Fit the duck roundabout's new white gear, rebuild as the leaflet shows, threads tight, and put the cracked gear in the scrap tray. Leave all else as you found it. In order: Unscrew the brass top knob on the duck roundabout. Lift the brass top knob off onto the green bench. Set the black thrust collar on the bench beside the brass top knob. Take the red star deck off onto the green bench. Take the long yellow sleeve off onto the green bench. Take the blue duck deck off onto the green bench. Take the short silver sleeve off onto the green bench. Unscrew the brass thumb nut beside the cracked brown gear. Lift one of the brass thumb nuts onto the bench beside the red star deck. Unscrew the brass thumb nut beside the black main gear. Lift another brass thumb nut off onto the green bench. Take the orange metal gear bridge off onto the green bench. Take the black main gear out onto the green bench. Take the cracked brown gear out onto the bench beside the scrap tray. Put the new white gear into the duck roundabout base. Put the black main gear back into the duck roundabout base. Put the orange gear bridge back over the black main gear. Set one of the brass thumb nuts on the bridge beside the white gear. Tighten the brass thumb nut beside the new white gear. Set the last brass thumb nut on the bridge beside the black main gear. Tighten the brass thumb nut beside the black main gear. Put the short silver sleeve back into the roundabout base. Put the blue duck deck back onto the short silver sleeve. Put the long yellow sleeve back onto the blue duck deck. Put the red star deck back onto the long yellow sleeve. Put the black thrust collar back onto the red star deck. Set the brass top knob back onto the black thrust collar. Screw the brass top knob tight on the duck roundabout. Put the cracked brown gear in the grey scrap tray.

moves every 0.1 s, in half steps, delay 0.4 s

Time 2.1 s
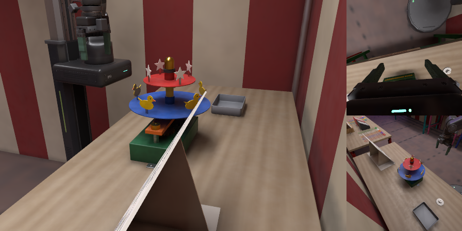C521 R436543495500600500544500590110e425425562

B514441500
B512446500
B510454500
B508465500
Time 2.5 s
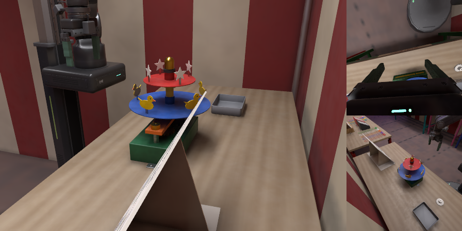C521 R431544470500600500544500590110e419425537

B505478500
hold
hold
R504496505500502500460 B500500500
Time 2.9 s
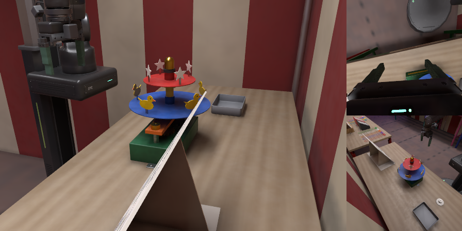C521 R425544448500600500544500590110e415425517

R520494503500506500460
R544490505500514500460
R571480515500522500500
R589472521498526499500
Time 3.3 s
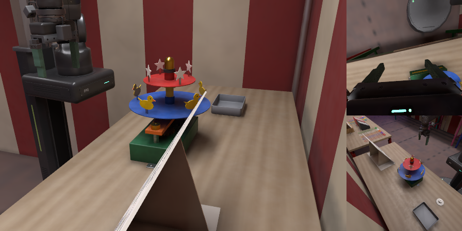C521 R425543445500600500544500590110e414425515

R597470520498528499460
R600470519500530500479
R600470519500532500500
R602470521501532498500
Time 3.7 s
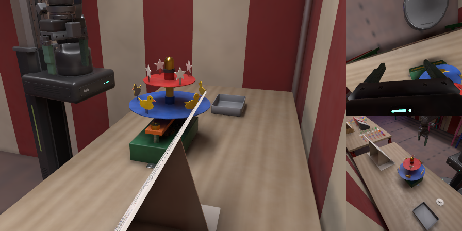C521 R436541447500600500554500584082e418425518

R600470519501530498500
R600472519501530498500
R599472521498530499500
R599470521498530499500
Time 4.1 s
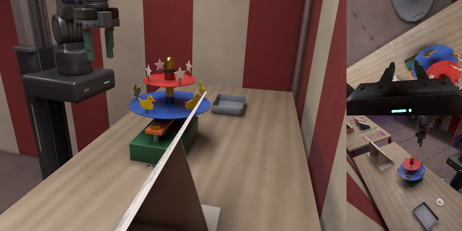C521 R457534451499600500572501569051e425425521

R597472520501530498500
R591474518501528498500
R571478515500522497500
R549484511498516499500
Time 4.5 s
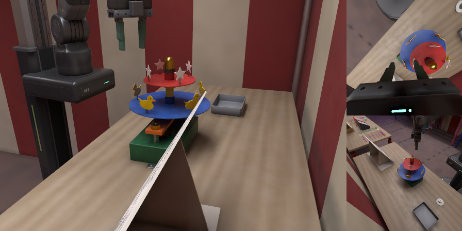C521 R479528455499600499586501552051e433427522

R524490508500510500500
hold
R499498502
hold
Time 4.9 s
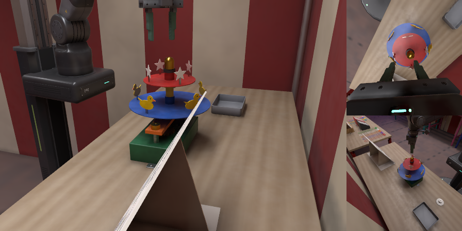C521 R496524458500600500594500535051e440430522

hold
hold
hold
R498498503
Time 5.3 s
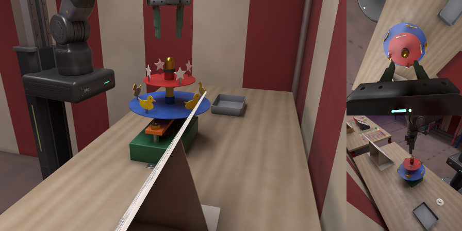C521 R498523458500600500595500532051e441430522

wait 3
R499510502500512500500
R499522504500524500500
R500530507500530500500
R498532509500532500500
R498534509500532500500
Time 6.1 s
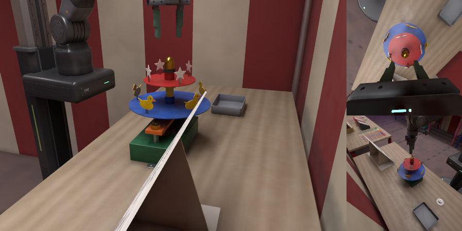C521 R498523458500600500595500531051e441430522

R500538507500530500500
R499546504500518497500
R498552503500508497500
R498548503500502500500
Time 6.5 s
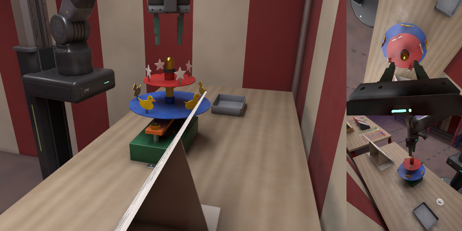C521 R499530460499600500600501510051e443431521

R499540502
R499522502
hold
hold
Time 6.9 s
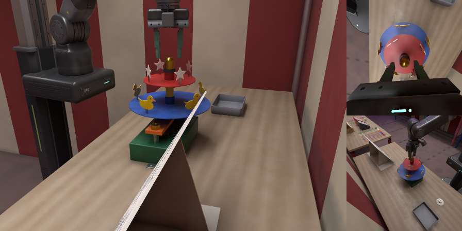C521 R499540460500600500600500498051e446434519

R499498502
hold
hold
R500498500500500500460
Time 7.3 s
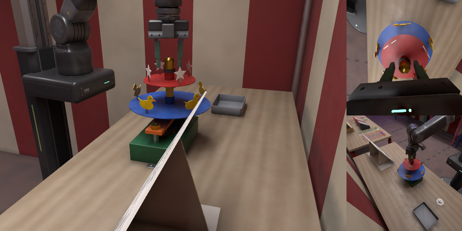C521 R499544460500600500600500498051e447435518

R500498500498500499460
R499498502498500499460
R498498503500500500500
hold
R499500502500500500469
R497500500500492500500
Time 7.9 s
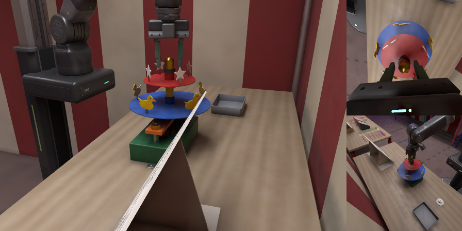C521 R499544460500600500600500498051e447435518

R497500500500456500500
R497500500500416500500
R497500500500396500500
R497500500500392500500
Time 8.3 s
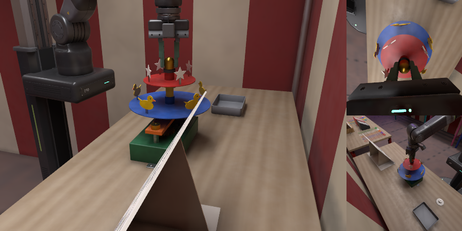C521 R499544460500600500600500500029e447435518

R499500502500394500500
R499500502500394500500
R499500502500392500500
R499500502500392500500
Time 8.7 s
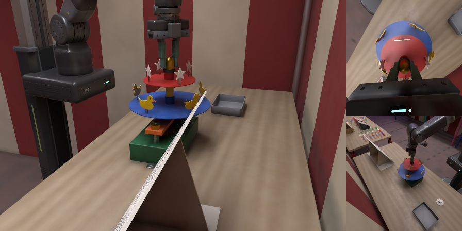C521 R499544460500600500578500563029e447435518

R499500502500394500500
R500500503500394500500
R500500503500394500500
R499500504500394500500
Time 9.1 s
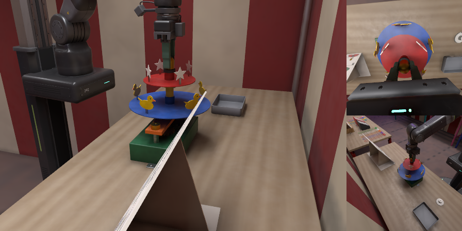C521 R499544460500600500510500599029e447435518

R499500504500394500500
R499500504500392500500
R499500504500392500500
R499500504500394500500
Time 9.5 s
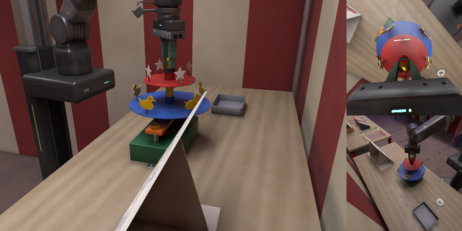C521 R499544460500600500438500578029e447435518

R498500506500394500500
R498500506500392500500
R498500506500392500500
R496500505500400500500
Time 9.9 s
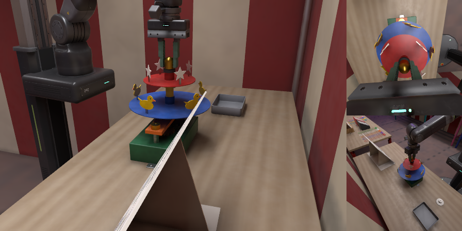C521 R499544460500600500401500511029e447435518

R496500505500438500500
R496500505500478500500
R496500505500496500500
hold
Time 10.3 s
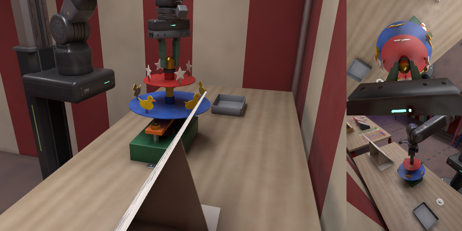C521 R499544460500600500421500439029e447435518

hold
R496500505500502500514
hold
hold
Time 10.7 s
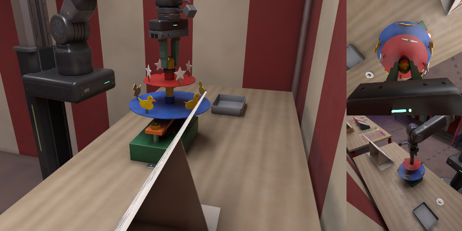C521 R499544460500600500428500431029e447435518

hold
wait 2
R499498502500508500500
R499498502500546500500
R499498502500586500500
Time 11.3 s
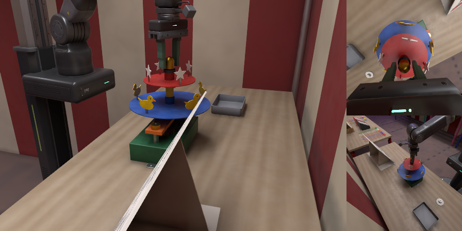C521 R499544460500600500427500431043e447435518

R499498502500606500500
R499498502500612500500
R499498502500612500500
R499498502500612500500
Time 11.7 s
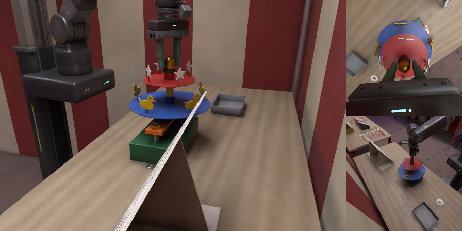C521 R499544460500600500409500458043e447435518

R499500502500612500500
R499500502498612499500
R497498500500610500500
R498498503500610500500
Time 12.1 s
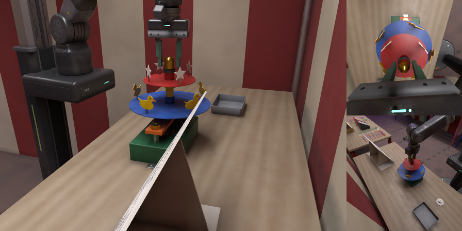C521 R499544460500600500407500537043e447435518

R499498502500612500500
R499498502500612500500
R499498502500612500500
R499500502500612500500
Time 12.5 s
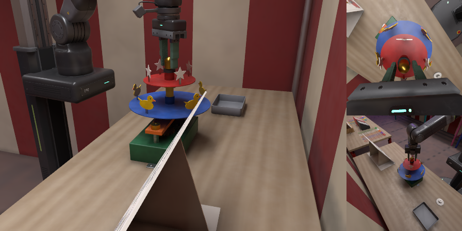C521 R499544460500600500464500593043e447435518

R499500502500612500500
R499498502500610500500
R499498502500610500500
R499498502500612500500
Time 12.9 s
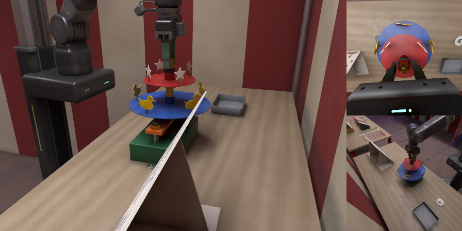C521 R499544460500600500544500590043e447435518

R499498502498612499500
R499498502498612499500
R498498503501612498500
R497500500501612498500
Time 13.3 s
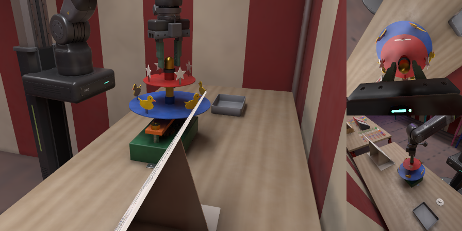C521 R499544460500600500596500529043e447435518

R497498500500610500500
R499498502500610500500
R500498503500612500500
R499500502500612500500
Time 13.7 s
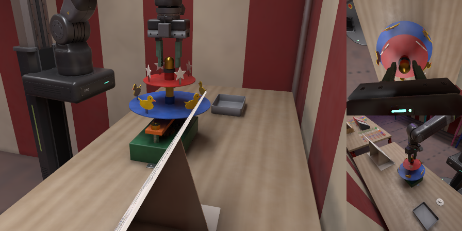C521 R499544460500600500586500450043e447435518

R499500502500612500500
R499498502500604500500
R499498502498566499500
hold
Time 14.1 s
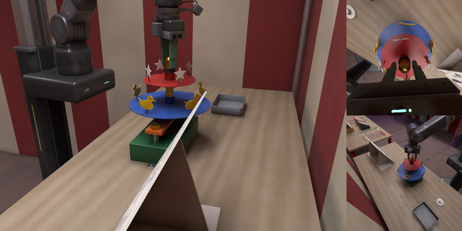C521 R499544460500600500523500403043e447435518

R498498503500504500500
hold
hold
R499498502500498500460
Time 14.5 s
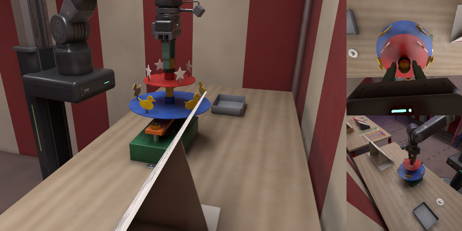C521 R499544460500600500473500404043e447435518

R499498502500500500460
R499498502500500500460
hold
R499500502500500500469
hold
R499500502500492500500
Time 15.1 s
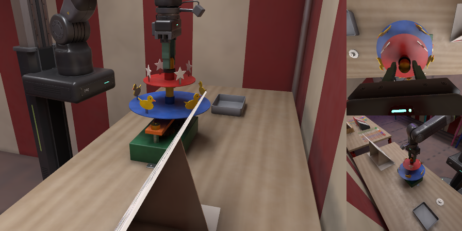C521 R499544460500600500473500404031e447435518

R499500502500454500500
R499498502500412500500
R498498503500392500500
R498498503500390500500
R498498503500390500500
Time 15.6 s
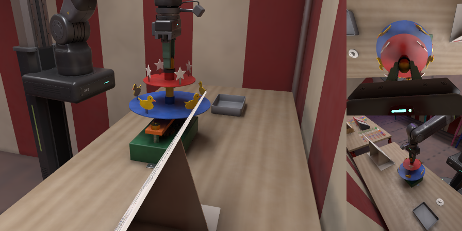C521 R499544460500600500479500402029e447435518

R498498503500388500500
R498498503500388500500
R498498503500388500500
R498498503500388500500
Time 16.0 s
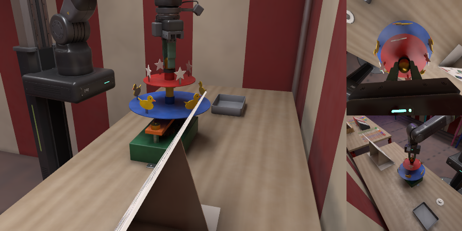C521 R499544460500600500553500415029e447435518

R498498503500388500500
R496498505500388500500
R496496505500388500500
R496496505500388500500
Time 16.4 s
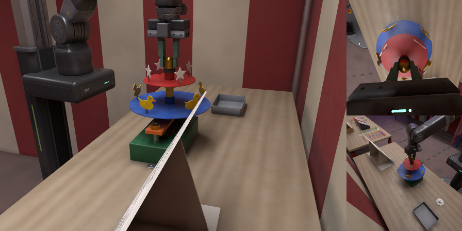C521 R499544460500600500598500481029e447435518

R496496505500390500500
R496496505500390500500
R496496505500388500500
R495496504500388500500
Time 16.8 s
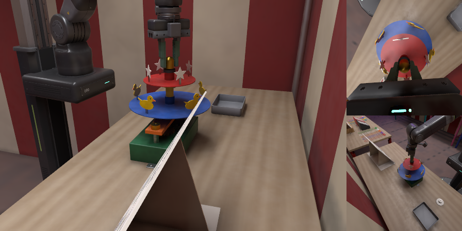C521 R499544460500600500580500559029e447435518

R495496504500388500500
R496496502500388500500
R496496502500388500500
R496496502500388500500
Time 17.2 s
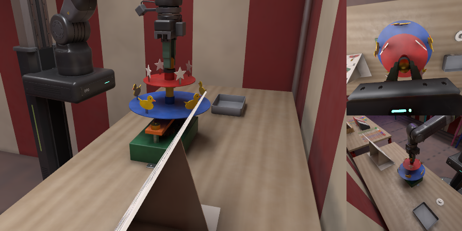C521 R499544460500600500512500599029e447435518

R496494502500388500500
R496494502500390500500
R496494502500390500500
R496494502500388500500
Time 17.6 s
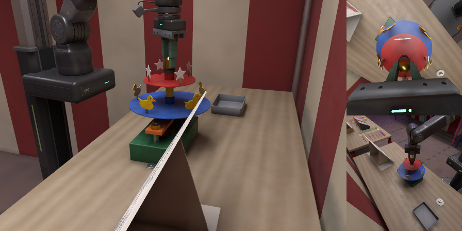C521 R499544460500600500435500576029e447435518

R496494502500388500500
R497494500500388500500
R497494500500396500500
R499494502500434500500
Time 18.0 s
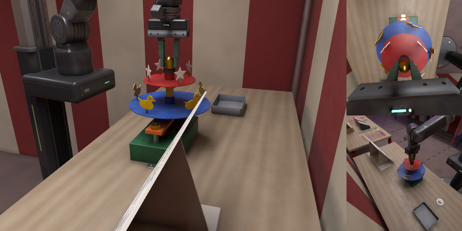C521 R499544460500600500400500505029e447435518

hold
R499494502500496500500
hold
hold
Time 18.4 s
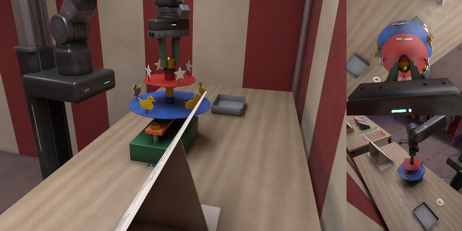C521 R499544460500600500424500435029e447435518

R499494502500500500514
hold
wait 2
R498498503500508500500
R499500502500546500500
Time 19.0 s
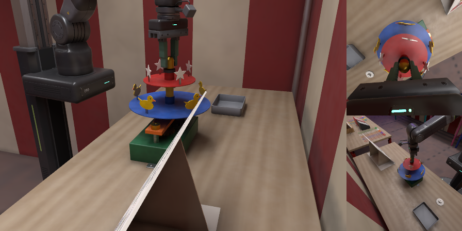C521 R499544460500600500428500431029e447435518

R499500502500586500500
R499500502500606500500
R499500502500610500500
R499500502500612500500
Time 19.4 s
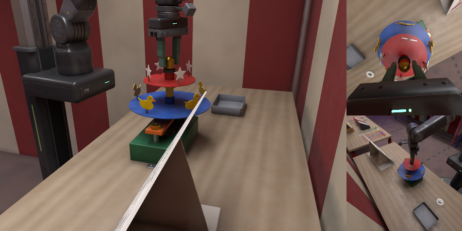C521 R499543460500600500424500436043e447435519

R497498500500612500500
R496498502500612500500
R498498503500612500500
R499500502500612500500
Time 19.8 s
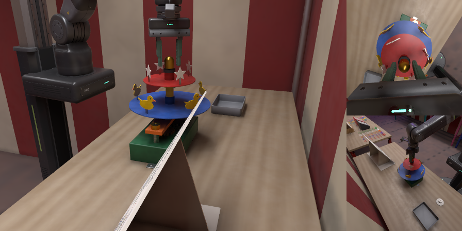C521 R499543460500600500400500507043e447435518

R499500502500612500500
R499500502500610500500
R499498502500610500500
R499498502500612500500
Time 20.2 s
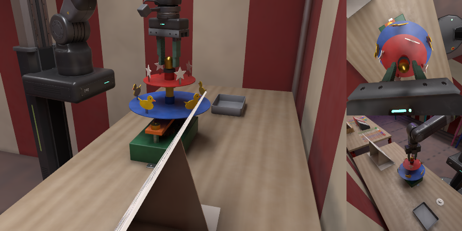C521 R499543460500600500437500578043e446435518

R499498502500612500500
R499498502500612500500
R499500502500612500500
R499500502500612500500
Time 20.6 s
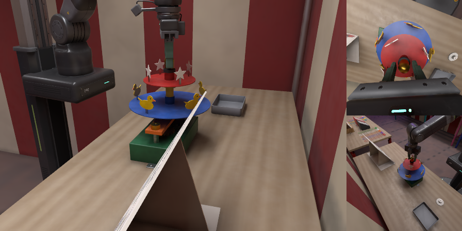C521 R499543460500600500514500599043e447435518

R499500502500610500500
R499498502500610500500
R499498502500612500500
R499498502498612499500
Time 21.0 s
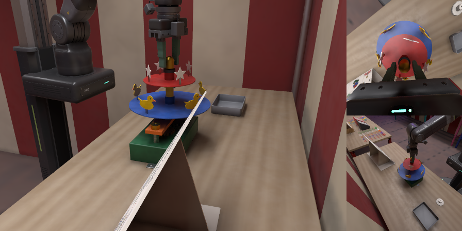C521 R499544460500600500582500557043e447435518

R499500502498612499500
R499500502500612500500
R499500502501612498500
R499498502501610498500
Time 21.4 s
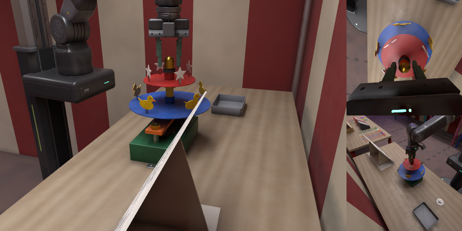C521 R499544460500600500598500479043e447435518

R497498500500610500500
R497498500500612500500
R499500502498604499500
R499498502498566499500
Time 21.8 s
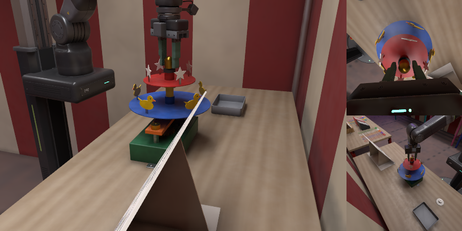C521 R499544460500600500551500414043e447435518

R499498502500524500500
R499498502500504500500
hold
hold
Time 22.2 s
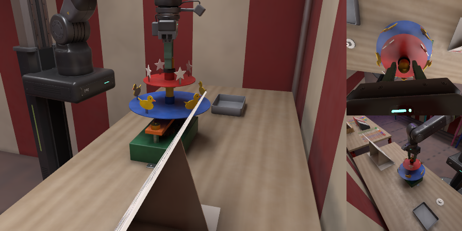C521 R499544460500600500478500403043e447435518

R499498502500500500460
R499498502500500500460
R499500502500500500460
hold
R499498502500500500464
hold
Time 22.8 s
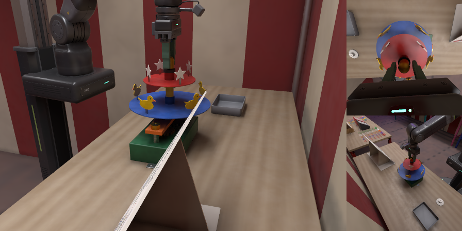C521 R499544460500600500473500404043e447435518

R499498502500492500500
R499498502500454500500
R499498502500414500500
R499498502500392500500
R499498502500388500500
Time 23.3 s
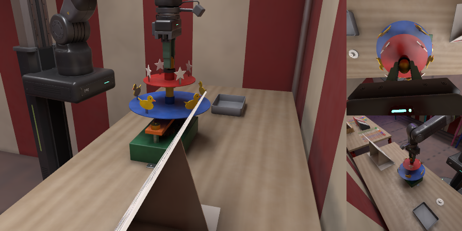C521 R499544460500600500474500404029e447435518

R499496502500388500500
R499496502500388500500
R499496502500388500500
R499496502500390500500
